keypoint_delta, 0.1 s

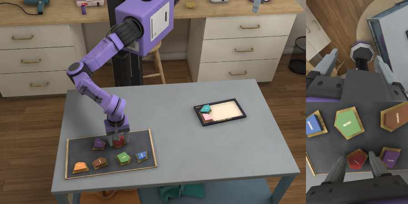R -145 1038 791, -1 100 0, -96 0 -27, 59. L 524 738 1397, 0 100 0, -51 0 -86, 94. Base. Camera 1078, 0 71 70, 100 0 0

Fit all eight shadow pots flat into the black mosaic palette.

R501513499495499499504499502 L500500500500500500500500500 B500500500
